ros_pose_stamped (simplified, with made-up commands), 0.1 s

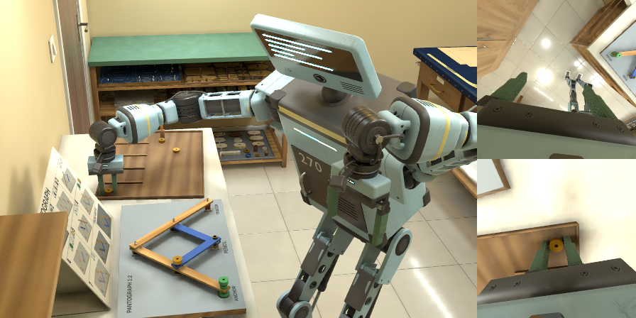R 534 -556 19, 0 0 -100, 87 -49 0, 29. L 452 418 389, 0 0 -100, 0 -100 0, 110. Base. Camera 1245 1063 1067, -54 -70 -47, -79 61 1
right_pose: {position: {x: 0.5343, y: -0.5560, z: 0.0190}, orientation: {x: 0.862, y: 0.507, z: 0.001, w: 0.001}}
right_gripper: {position: 0.0295}
left_pose: {position: {x: 0.4523, y: 0.4181, z: 0.3888}, orientation: {x: -1.000, y: -0.001, z: -0.001, w: 0.000}}
left_gripper: {position: 0.1100}
base: {forward: 0.0000, left: 0.0000, turn_left: 0.000}

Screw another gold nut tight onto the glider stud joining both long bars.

right_pose: {position: {x: 0.5342, y: -0.5559, z: 0.0193}, orientation: {x: 0.862, y: 0.507, z: 0.001, w: 0.001}}
right_gripper: {position: 0.0166}
